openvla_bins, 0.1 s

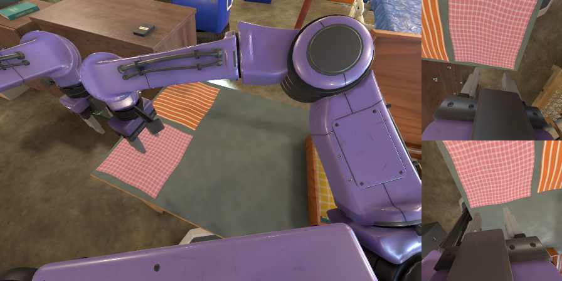R -178 -1 486, 0 54 84, 44 -76 48, 50. L -312 -56 520, 0 54 84, -44 76 -49, 50. Base. Camera 582, 0 -54 -84

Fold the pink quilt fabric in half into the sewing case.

129 133 141 128 127 126 137 128 133 141 128 127 126 137 128 128 128
